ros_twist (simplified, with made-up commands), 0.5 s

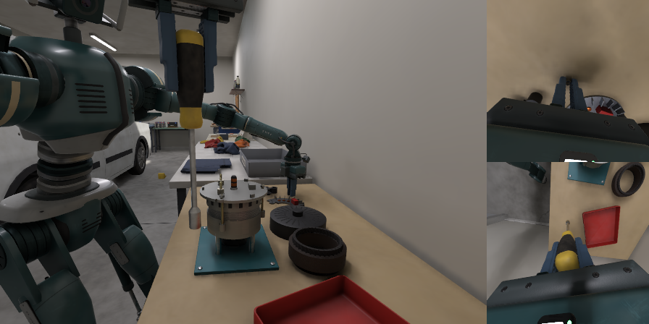R 469 -261 364, -1 1 -100, 76 66 0, 29. L 560 441 14, 0 0 -100, 61 -79 0, 10. Base. Camera 595 -518 327, -24 95 -19, 97 24 0

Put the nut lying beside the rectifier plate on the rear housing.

right_twist: {linear: {x: 0.000, y: 0.000, z: 0.000}, angular: {x: 0.00, y: 0.00, z: 0.00}}
right_gripper: {position: 0.000}
left_twist: {linear: {x: -0.016, y: -0.038, z: 0.066}, angular: {x: 0.00, y: 0.00, z: 0.06}}
left_gripper: {position: 0.000}
cmd_vel: {linear: {x: 0.000, y: 0.000}, angular: {z: 0.000}}
